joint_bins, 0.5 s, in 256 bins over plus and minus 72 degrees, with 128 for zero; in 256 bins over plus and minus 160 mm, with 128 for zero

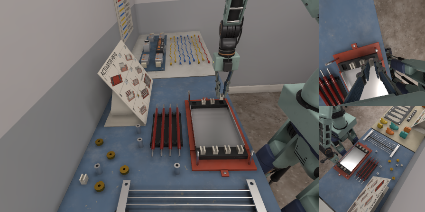R joints 27 35 -34 128 43 28 -4, 233 -311 80, 0 0 -100, -100 2 0, 16. Torso joints 403. Base. Camera 451 459 564, 8 -82 -57, -100 -4 -8

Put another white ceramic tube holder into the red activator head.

130 128 130 129 129 126 124 15 128 128 128 128
